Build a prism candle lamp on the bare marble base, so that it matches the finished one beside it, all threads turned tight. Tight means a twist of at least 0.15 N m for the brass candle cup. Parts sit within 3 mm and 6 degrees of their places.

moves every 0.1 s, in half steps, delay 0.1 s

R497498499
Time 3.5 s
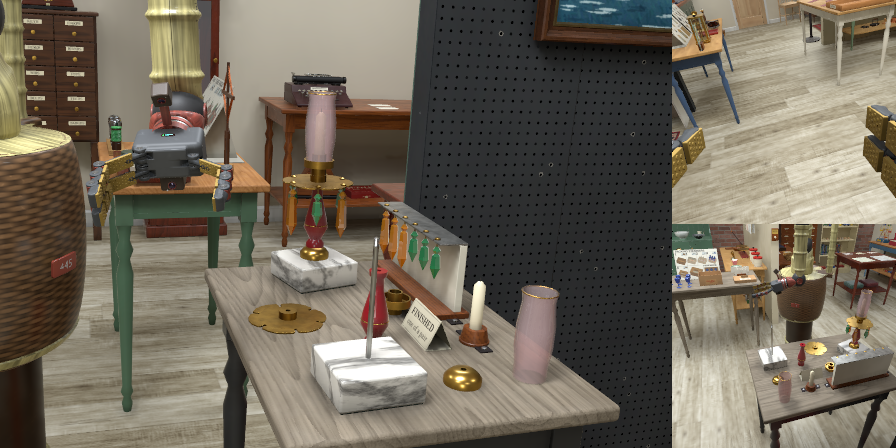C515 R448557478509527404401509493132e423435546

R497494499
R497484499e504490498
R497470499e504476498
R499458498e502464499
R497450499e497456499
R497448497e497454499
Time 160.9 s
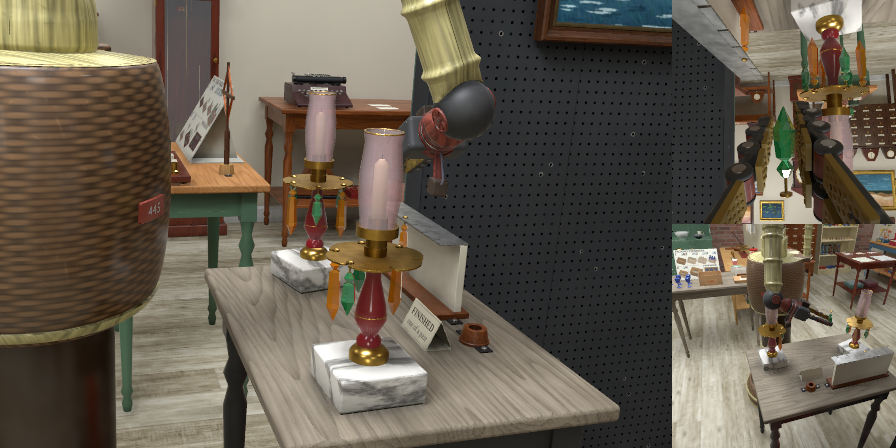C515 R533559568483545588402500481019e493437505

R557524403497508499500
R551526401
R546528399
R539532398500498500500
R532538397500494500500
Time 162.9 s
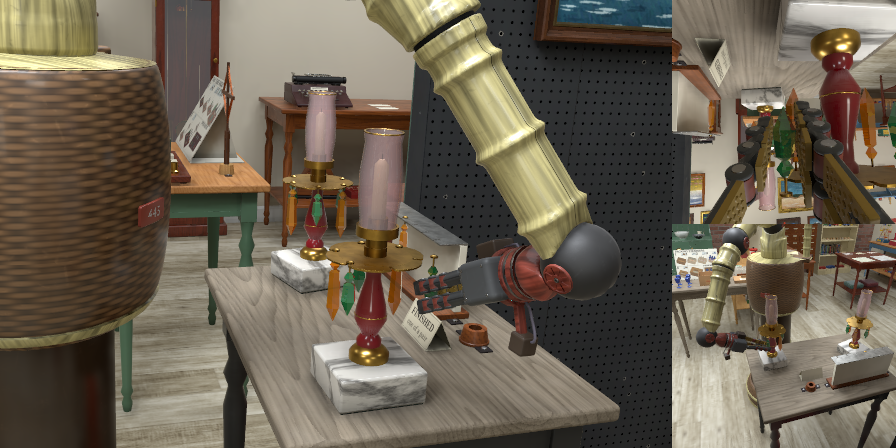C515 R537589503459545579411500454019e499479472

R478500499
R474498501
R478498501
R480498500
R483498501
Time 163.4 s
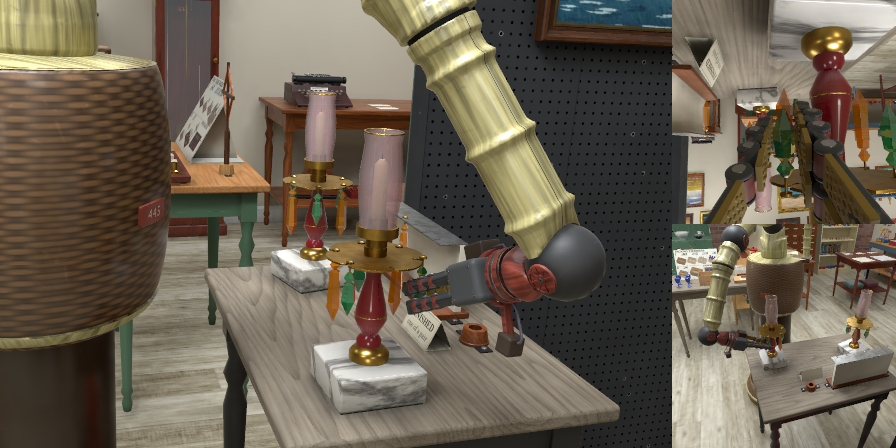C515 R533590504459545579411500454019e497476472

R487498501
hold
hold
hold
R497500499
R497502499500500500512
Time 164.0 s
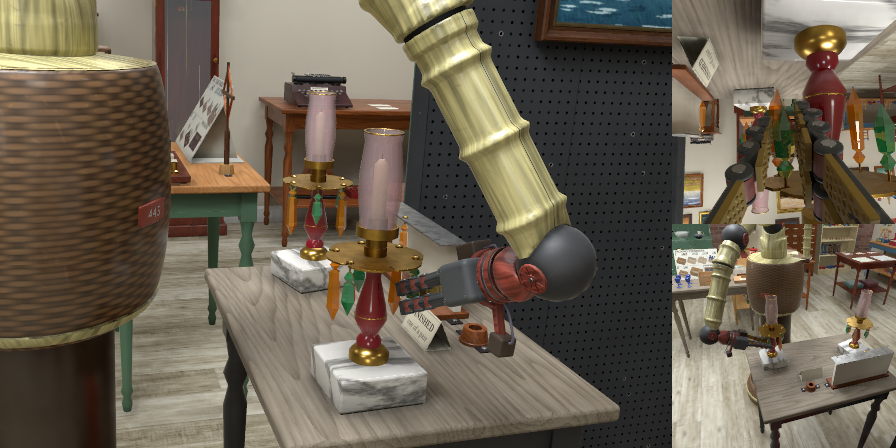C515 R531590504459545579411500453019e497476472

hold
hold
hold
hold
hold
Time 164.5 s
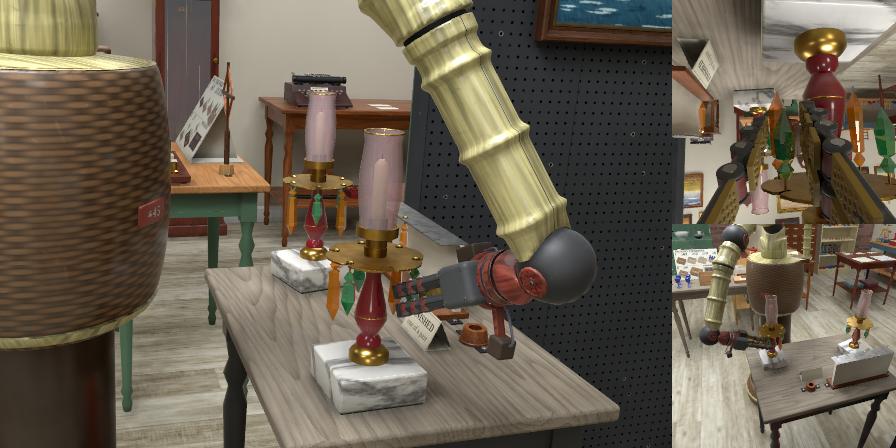C515 R531591504458545579411500453031e497477472

hold
hold
R509494481
R519492460
R527488454500504500500
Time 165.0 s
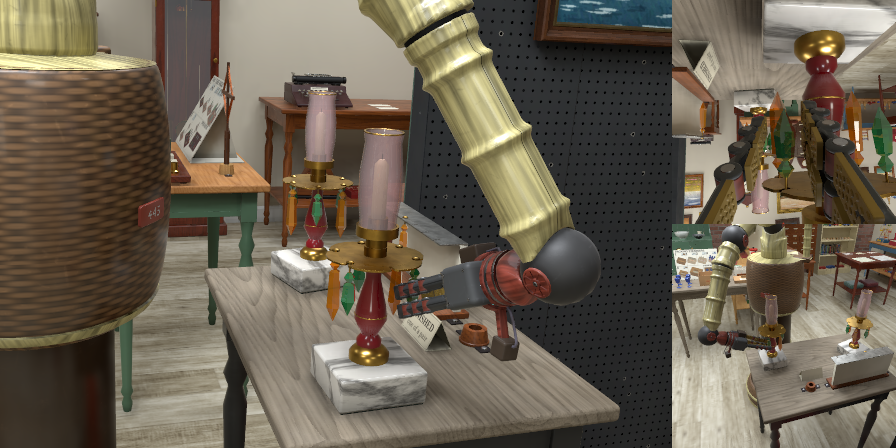C515 R533590500458545579412500453031e497479470

R532482459499506498500
R550466461499510498500
R567450460499516498500
R580440459499520498500
R583436460499522498500
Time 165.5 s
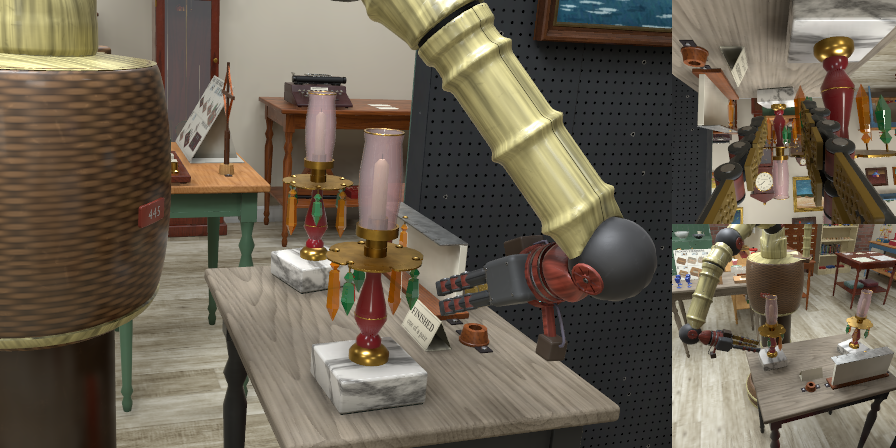C515 R549581489468546583407500464031e498479464

R581432469498524501500
R577426484497524499500
R556426516497522499500
R532428545497522499500
R501438574497518499500
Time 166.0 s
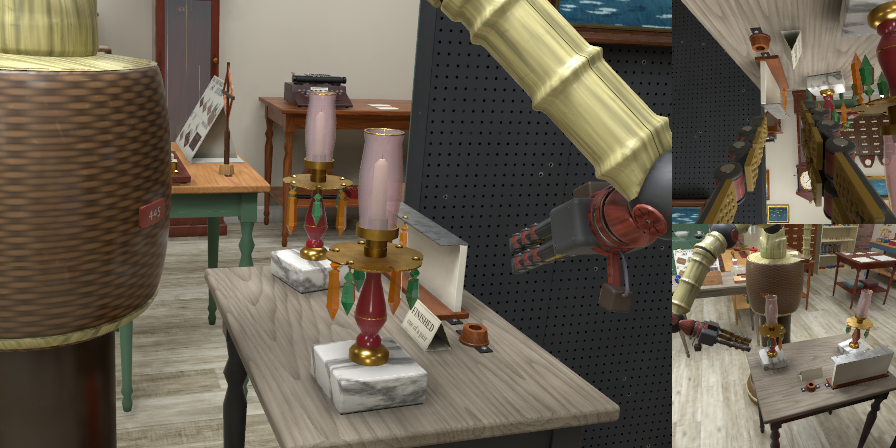C515 R567564489485548586401500483031e498466463

R478450592497512497500
R458464601497508499500
R451472600
R446480598
R443484597500498500500
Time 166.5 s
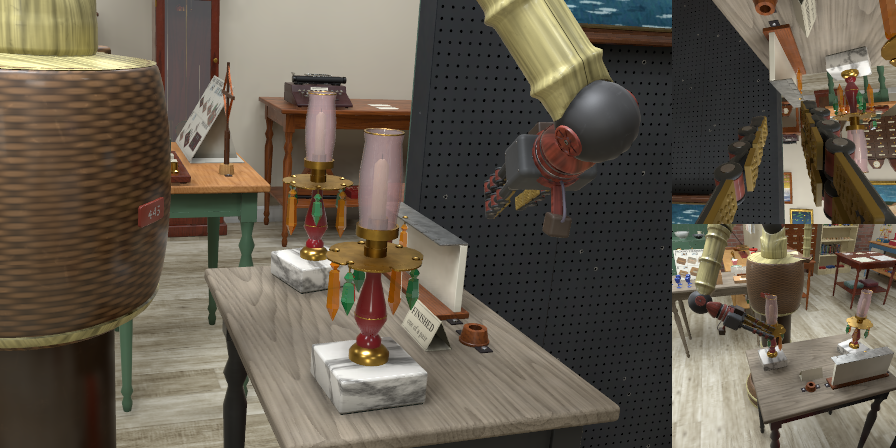C515 R559555511492550586400500491031e495445473

R441484596497496499500
R439484597
R437484597498494501500
R436484596
R441484596500494500500
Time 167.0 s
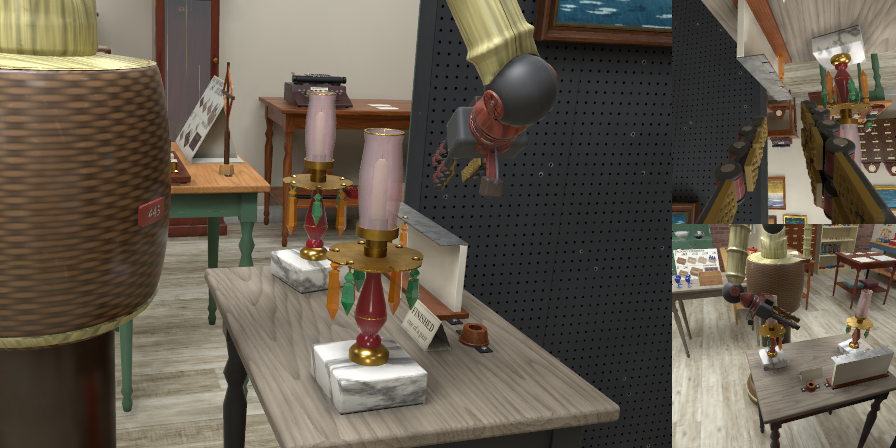C515 R542552540490552585401500488031e490428491

R441486596499494498500
R441490596499494498500
R442494598498496501500
R446502598498500501500e496490563
R451512600497504499500
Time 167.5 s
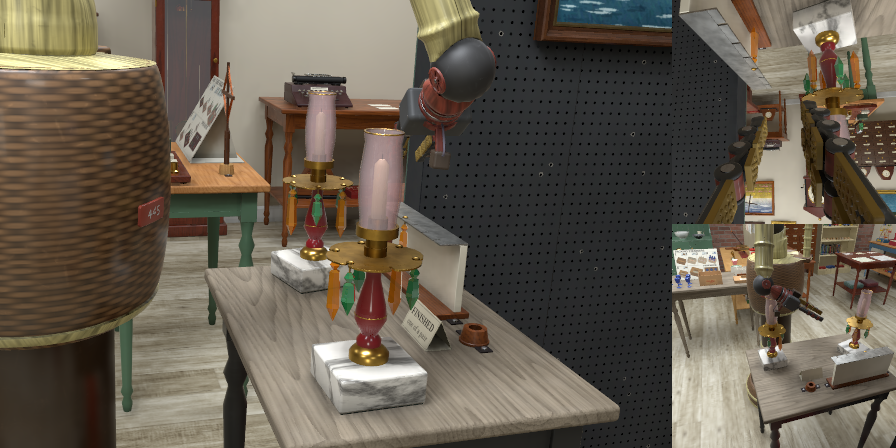C515 R528551567487554583401500485031e485420508

R459526598497508499500
R464542594497514499500
R475554589497520499500
R483566583497526499500
R494580573497530499500
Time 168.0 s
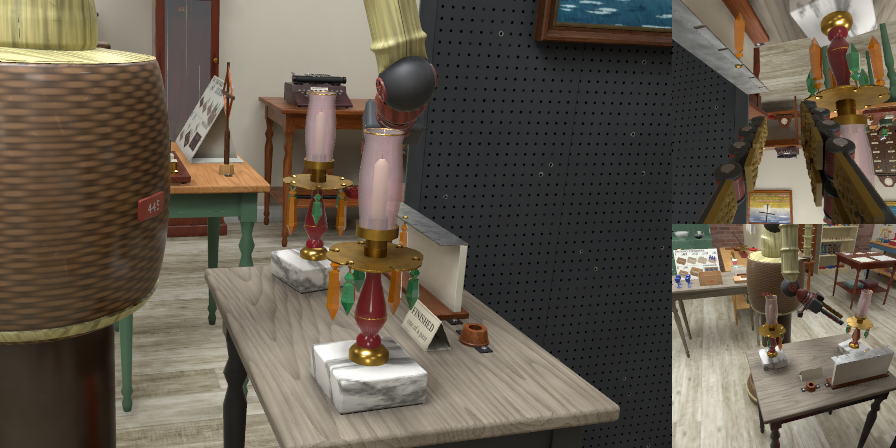C515 R521561589497557582400500496031e483423522

R503588563496534500500
R513594551496538500500
R518598544496540500500
R523602536496540500500
R527600529496540500500
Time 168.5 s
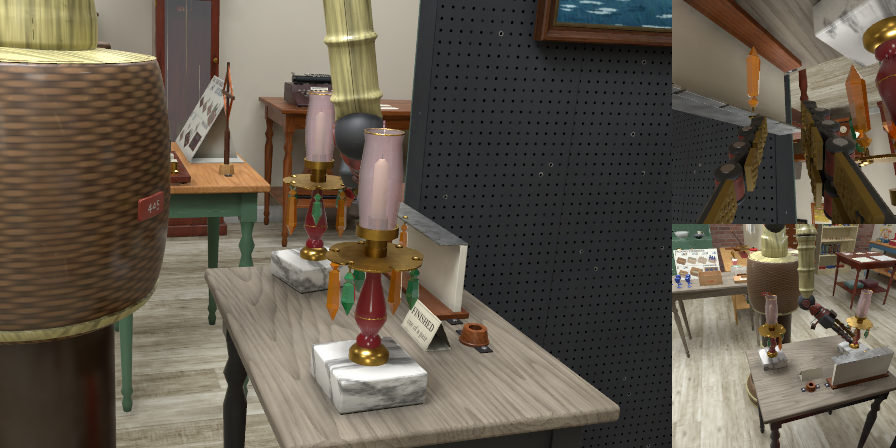C515 R524589606524560576405499530031e481446542

R527598525496540500500
R526590523496538500500
R518570516497530499500
R513546509497522499500
R506522504
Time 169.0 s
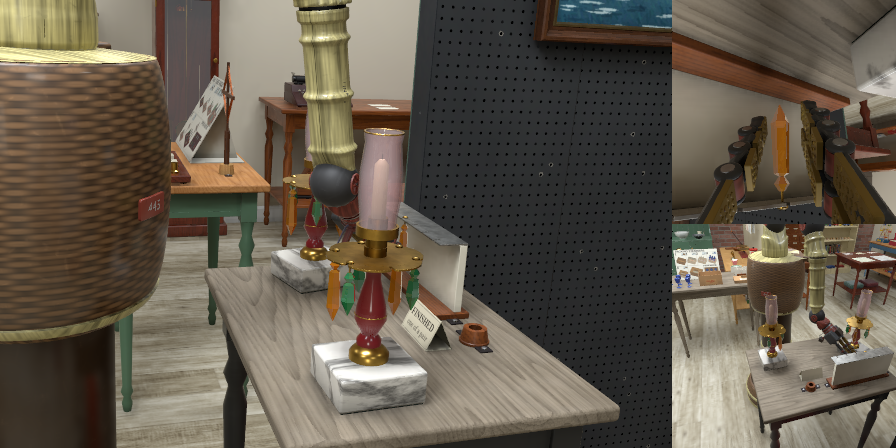C515 R530611611543563565417500556031e477465553

hold
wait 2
R499496498
hold
hold
R500496500
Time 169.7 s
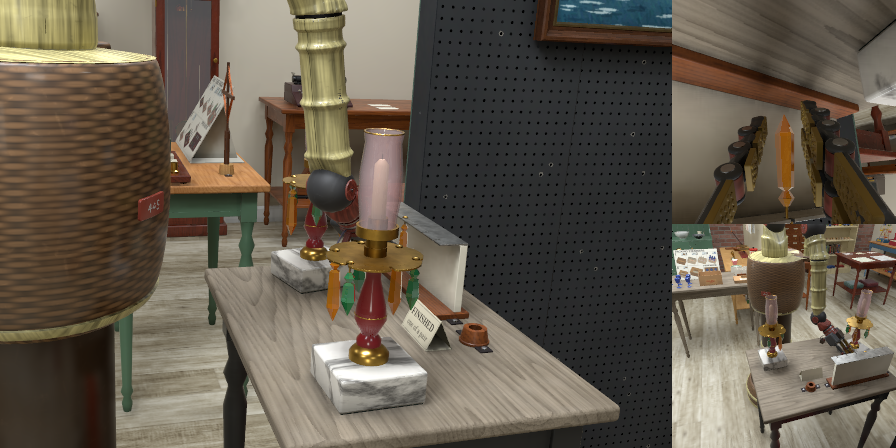C515 R530612612544563564418500557031e477466554

hold
hold
hold
R509498514
R518502529500502500491
R521502536
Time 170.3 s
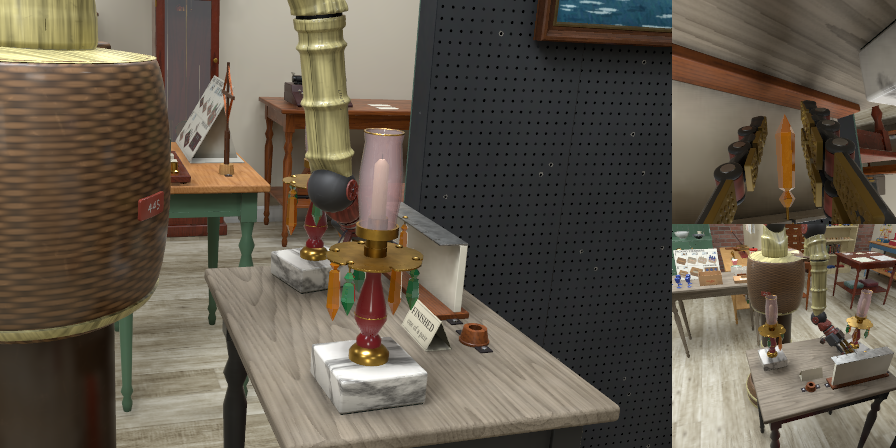C515 R532612614544563564418500557031e477467555

R517502532500500500500
R510498517
hold
hold
R497494499500500500494
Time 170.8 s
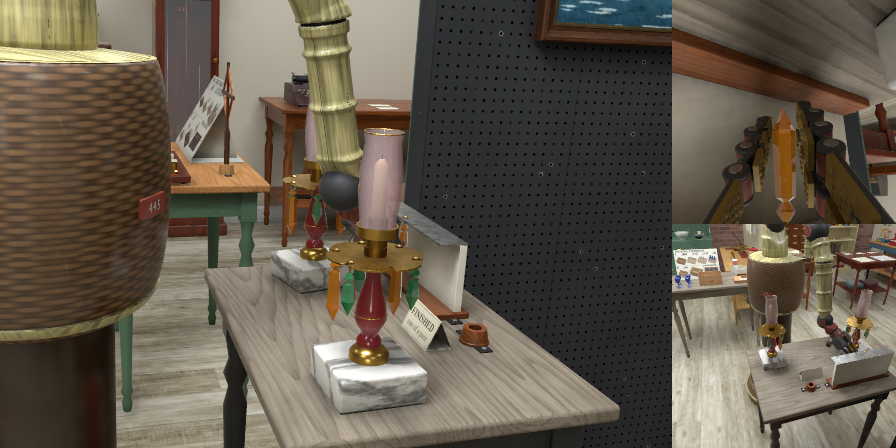C515 R536613619544563564418500557022e477469557

hold
hold
hold
R497496499502500499496
hold
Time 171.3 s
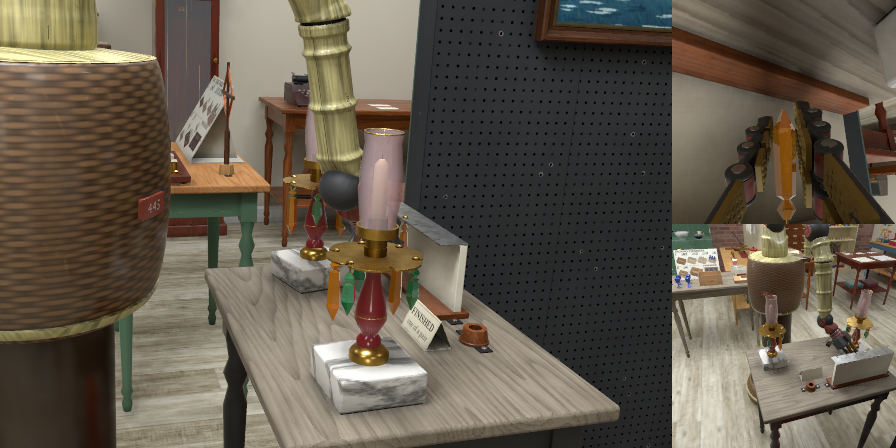C515 R536613619544563564418500557019e477469557

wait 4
R497496497
hold
hold
hold
R489492496
R479490492
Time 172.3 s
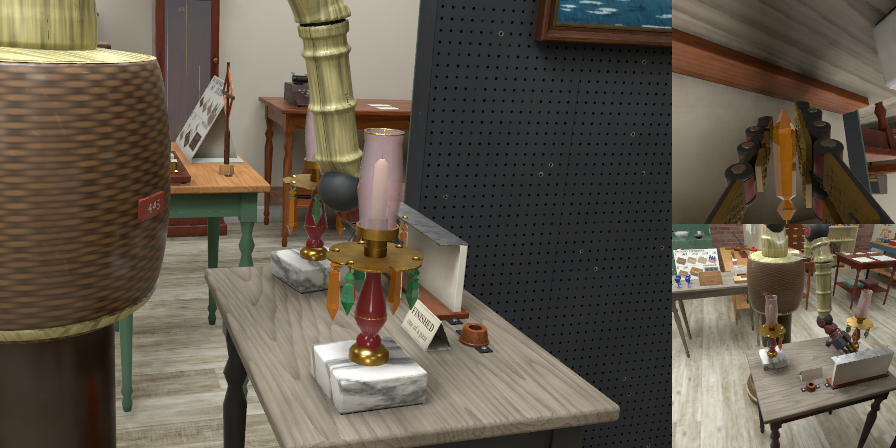C515 R535613619545563564418500557019e477469557

R471490489
R465490487499498498500
R470482483499490498500
R477470480500482500500
R478458471501472502500
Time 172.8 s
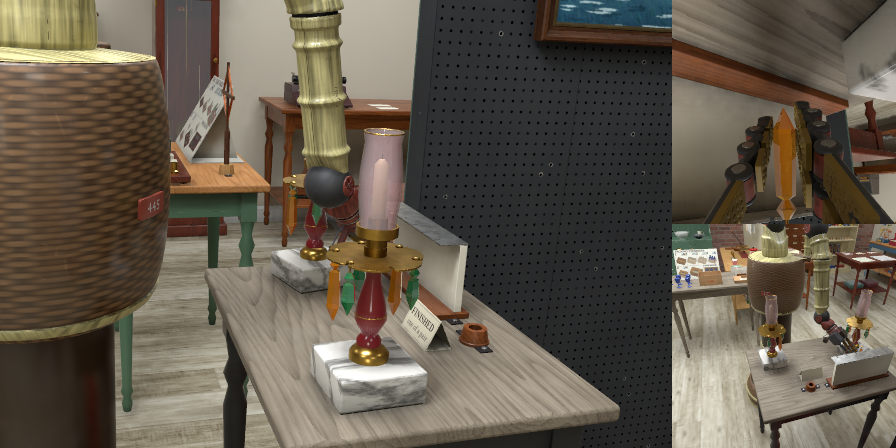C515 R528609615541563566415501552019e476464555

R474450463501466502500
R473444460500462500500
R470442459500460500500
R470440459500458500500
R470440459501458502500
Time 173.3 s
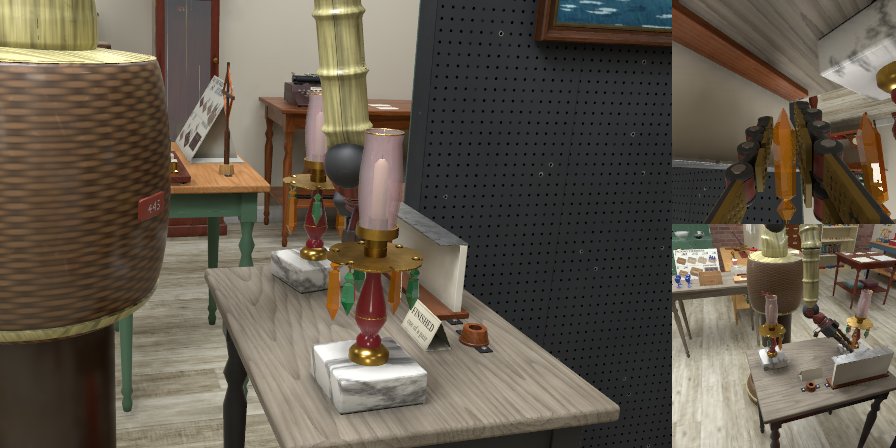C515 R521595606518563576402501522019e483450542

R471442456501458502500
R474442453500460500500
R477442447500460500500
R481442440498458501500
R485444430499458503500
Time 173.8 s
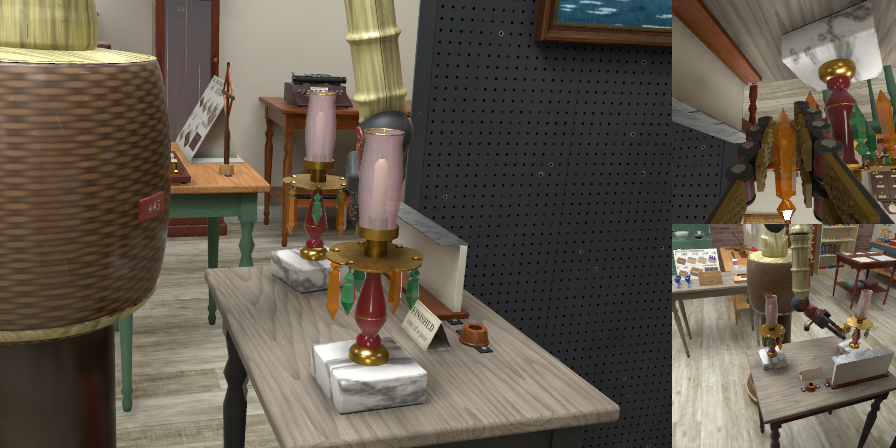C515 R515581593490563577401501486019e488438530

R492446420499460503500
R503452406500462500500
R514460397500466500500e521494440
R527474391499474503500e522510439
R536488393498482501500
